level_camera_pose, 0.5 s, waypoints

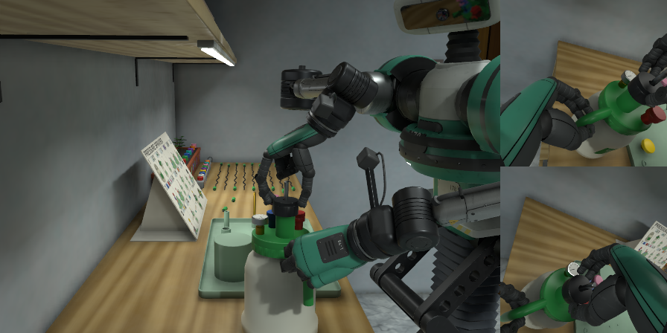R 62 212 764, 0 100 1, -91 0 41, 43, tips 14 16 124, 24 76 125, 6 74 125, -10 43 56, -22 42 51. L 93 295 691, -5 58 81, 97 -17 18, 11, tips 16 -35 124, 24 -60 126, 6 -60 125, -10 -43 56, -22 -42 51. Base. Camera 474, 0 20 98, 100 -1 0
R516553441500600501409500541043t500500500i500500500m500500500r500500500l500500500 L523574423495558581597483518011t500500500i500500500m500500500r500500500l500500500 B500500500

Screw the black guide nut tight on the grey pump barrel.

R516552441501600500407501538050t501498500i500503500m500506500r500498508l501498507 L523574423495558581597483518000t505468485i497517493m499515493l501501501
